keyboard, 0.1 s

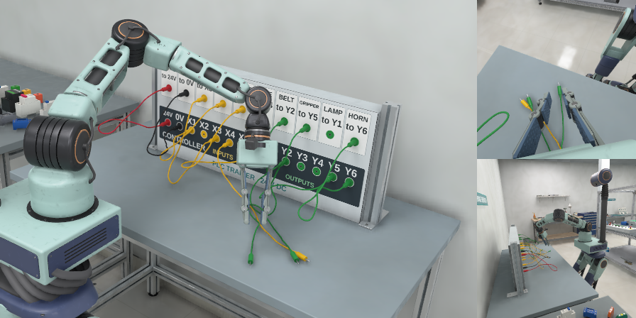R 81 687 1202, 2 87 -49, -100 0 -5, 28. Base. Camera 796, 2 41 91, 100 -6 0

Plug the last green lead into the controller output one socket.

> a2 f16 s5 e1
